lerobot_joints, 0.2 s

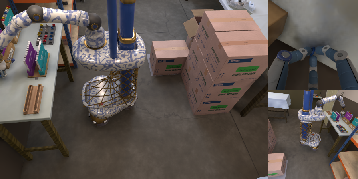R joints -12 64 7 63 -18 35 -68, 722 165 786, 34 2 -94, -8 100 -1, 12, tips 0 -13 146, 12 7 147, -13 8 146. Torso joints 513. Base. Camera -18 1177 1915, -12 -58 -80, -99 12 6
{"j1.pos": -11.8, "j2.pos": 64.3, "j3.pos": 7.3, "j4.pos": 62.8, "j5.pos": -17.9, "j6.pos": 34.9, "j7.pos": -68.0, "grip.pos": 8, "thumb_x.pos": 0.0, "thumb_y.pos": -12.6, "thumb_z.pos": 146.1, "index_x.pos": 12.0, "index_y.pos": 7.1, "index_z.pos": 146.6, "middle_x.pos": -13.0, "middle_y.pos": 7.5, "middle_z.pos": 146.5, "t1.pos": 513.3, "forward.pos": 0.0, "left.pos": 0.0, "turn_left.pos": 0.0}

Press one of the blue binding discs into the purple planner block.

{"j1.pos": -11.8, "j2.pos": 64.2, "j3.pos": 7.3, "j4.pos": 62.8, "j5.pos": -17.9, "j6.pos": 34.9, "j7.pos": -68.0, "grip.pos": 3, "thumb_x.pos": 0.0, "thumb_y.pos": -8.7, "thumb_z.pos": 146.1, "index_x.pos": 8.0, "index_y.pos": 4.1, "index_z.pos": 146.6, "middle_x.pos": -9.0, "middle_y.pos": 5.5, "middle_z.pos": 146.5, "t1.pos": 513.3, "forward.pos": 0.0, "left.pos": 0.0, "turn_left.pos": 0.0}
